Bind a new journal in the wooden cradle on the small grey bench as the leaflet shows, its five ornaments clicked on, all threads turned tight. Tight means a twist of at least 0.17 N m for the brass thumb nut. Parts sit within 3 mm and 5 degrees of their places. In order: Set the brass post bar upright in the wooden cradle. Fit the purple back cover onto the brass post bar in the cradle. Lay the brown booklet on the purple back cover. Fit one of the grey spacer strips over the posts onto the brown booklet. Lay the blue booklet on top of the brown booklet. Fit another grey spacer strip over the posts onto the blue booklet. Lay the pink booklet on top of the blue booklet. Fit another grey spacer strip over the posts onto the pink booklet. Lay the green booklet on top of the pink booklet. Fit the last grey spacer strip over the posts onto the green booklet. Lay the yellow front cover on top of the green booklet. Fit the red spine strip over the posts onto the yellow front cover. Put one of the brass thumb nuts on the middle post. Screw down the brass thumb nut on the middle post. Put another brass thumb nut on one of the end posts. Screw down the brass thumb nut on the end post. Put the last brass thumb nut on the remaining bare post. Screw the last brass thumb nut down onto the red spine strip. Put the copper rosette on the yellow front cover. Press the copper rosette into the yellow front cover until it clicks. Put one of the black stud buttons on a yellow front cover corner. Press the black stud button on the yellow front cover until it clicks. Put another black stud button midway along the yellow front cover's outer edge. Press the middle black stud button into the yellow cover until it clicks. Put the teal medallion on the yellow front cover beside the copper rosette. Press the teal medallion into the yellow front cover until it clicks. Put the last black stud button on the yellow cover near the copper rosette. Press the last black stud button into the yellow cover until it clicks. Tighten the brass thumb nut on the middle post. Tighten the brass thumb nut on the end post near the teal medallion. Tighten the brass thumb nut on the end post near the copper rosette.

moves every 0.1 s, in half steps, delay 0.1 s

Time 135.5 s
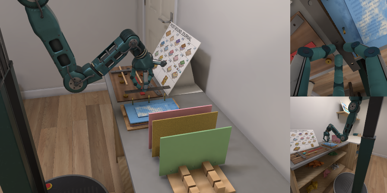C529 R497631508500600499428499431018t500484651i517510652m486508651e430607479

R498500499
R498498499
hold
hold
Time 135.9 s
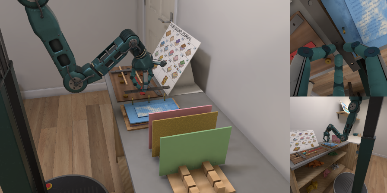C529 R496631508500600498428499431018t500484651i517510652m486508651e430607479

hold
R504506488497502501500
R505510478
R505514478498502499500
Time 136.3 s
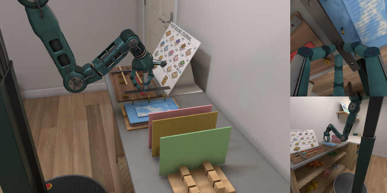C529 R497631506500600497427498431018t500484651i517510652m486508651e430607479

R505514482498502499500
R503512490
R502510496
R500510500
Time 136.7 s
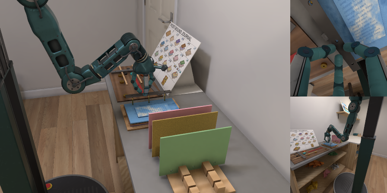C529 R497634503500600497427498432018t500484651i517510652m486508651e429607478

R500512500
R500512500
R500510500
R500506500
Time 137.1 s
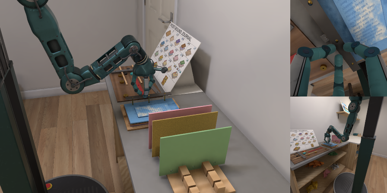C529 R497636503500600496427498432018t500484651i517510652m486508651e428608477

hold
hold
hold
R500510500
R500520500
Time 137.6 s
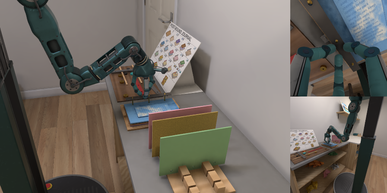C529 R498637503500600497427498432018t500484651i517510652m486508651e427608477

R498526499
R500524500
R500520500
R500516500
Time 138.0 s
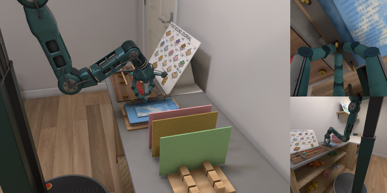C529 R497642503500600496427498432015t500484651i517510652m489506650e426608477

R500510500i493496497
hold
hold
hold
Rt500500499i494497497m499501500
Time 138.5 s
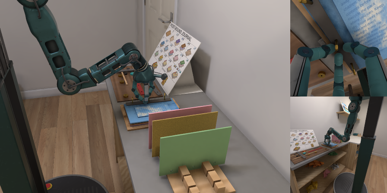C529 R498644503500600496427498432015t500484651i517510652m490506649e425608477

Rt500496501i499500499m494504502
Rt500491502i505503500m489507503
Rt500490502i507504501m488507503
Ri507504501
